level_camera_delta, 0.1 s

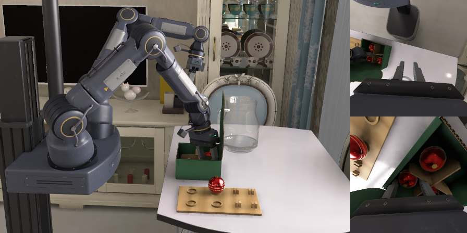R 131 607 1449, 24 97 -1, -63 16 76, 58. L 61 401 1760, -22 95 -21, -12 18 98, 24. Base. Camera 1413, 0 29 96, 100 -1 0

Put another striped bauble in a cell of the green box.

R494476500499500499500 L500500500
